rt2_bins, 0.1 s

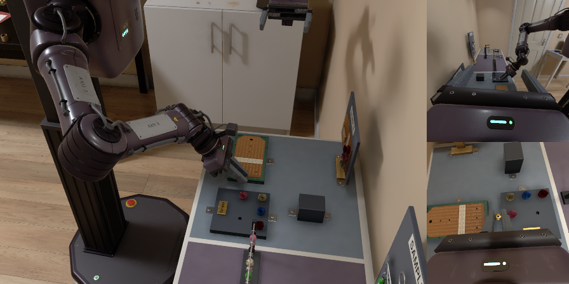R 462 -158 57, 65 3 -76, 5 -100 0, 15. L 514 174 324, -3 -100 -7, -100 3 -5, 110. Camera 572 -943 893, -17 72 -67, 98 22 -2

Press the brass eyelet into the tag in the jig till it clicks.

0 126 146 128 128 128 128 252 128 128 128 128 128 128 0
